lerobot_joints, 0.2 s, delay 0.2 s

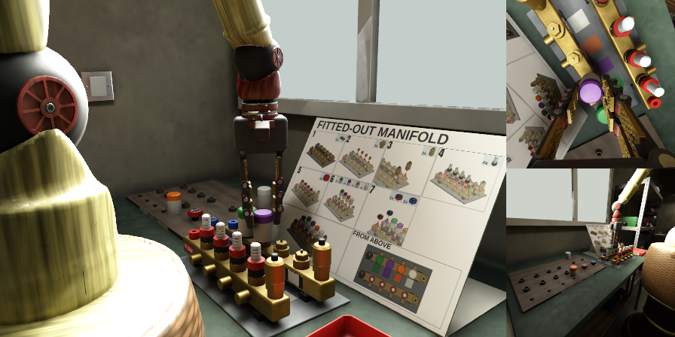R joints -34 -4 40 111 -1 32 -38, 373 229 963, 1 -1 -100, -95 30 -1, 36. Torso joints 262. Base. Camera 104 -442 1215, 34 91 -22, 93 -36 -3
{"j1.pos": -33.9, "j2.pos": -3.6, "j3.pos": 40.3, "j4.pos": 111.3, "j5.pos": -0.7, "j6.pos": 31.7, "j7.pos": -38.1, "grip.pos": 27, "t1.pos": 261.7, "forward.pos": 0.0, "left.pos": 0.0, "turn_left.pos": 0.0}

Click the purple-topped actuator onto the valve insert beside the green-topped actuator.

{"j1.pos": -33.9, "j2.pos": -3.3, "j3.pos": 40.4, "j4.pos": 111.1, "j5.pos": -0.7, "j6.pos": 31.5, "j7.pos": -38.2, "grip.pos": 20, "t1.pos": 261.7, "forward.pos": 0.0, "left.pos": -0.1, "turn_left.pos": 0.0}
